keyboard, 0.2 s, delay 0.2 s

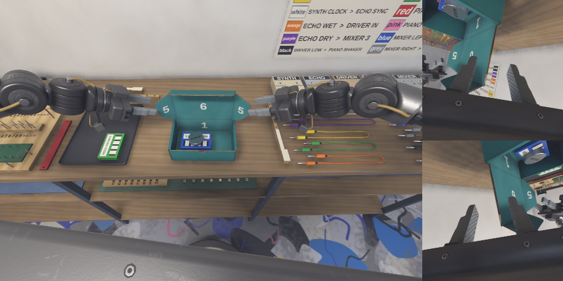R 142 432 438, -76 51 41, -47 0 -88, 47. L -197 431 440, 75 53 39, -46 0 89, 48. Base. Head 7 55. Camera 601, 0 82 58, 100 0 0

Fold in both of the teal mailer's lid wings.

R> a15 f9 w14 q9 j1 L> d15 f10 w15 e9 l1
